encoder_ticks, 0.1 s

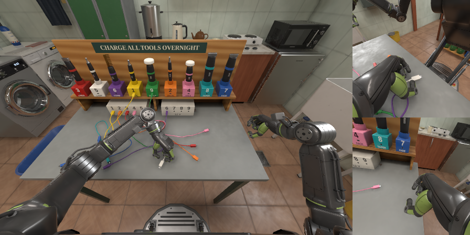R joints 4 36 20 121 50 -84 32, 448 -338 114, 17 43 -89, 96 -28 5, 17, tips 17 25 107, 17 69 107, 6 44 74, -10 40 66, -21 39 60. L joints 45 23 -52 86 96 -102 -47, 341 65 20, -46 13 -88, 35 94 -4, 14, tips 17 -27 106, 17 -67 107, 6 -44 74, -10 -40 66, -21 -39 59. Torso joints 386. Base. Head 0 46. Camera 102 -1 556, 69 0 -72, 0 -100 0
2099,2463,2276,3430,2620,1094,2415,17,17,25,107,17,69,107,6,44,74,-10,40,66,-21,39,60,2562,2305,1460,3023,3136,888,1516,14,17,-27,106,17,-67,107,6,-44,74,-10,-40,66,-21,-39,59,386,0,0,2048,2048,2570

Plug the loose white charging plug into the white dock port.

2099,2463,2276,3429,2620,1094,2415,17,17,25,107,17,69,107,6,44,74,-10,40,66,-22,40,59,2547,2309,1453,3022,3126,893,1495,14,17,-26,106,17,-68,108,7,-44,74,-10,-40,67,-21,-39,60,386,0,0,2048,2047,2569
